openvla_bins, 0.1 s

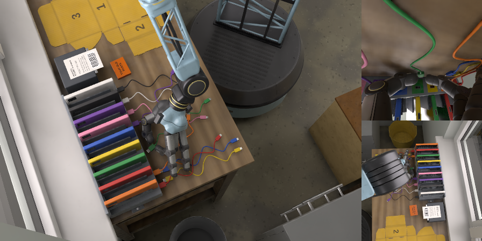R -88 82 1350, -43 73 54, 66 66 -37, 15, tips 0 -21 158, 30 125 156, 0 18 160, -30 124 158. Camera 2052, 0 -34 -94

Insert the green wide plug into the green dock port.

128 128 129 128 128 128 26 128 128 128 128 128 128 128 128 128 128 128 128
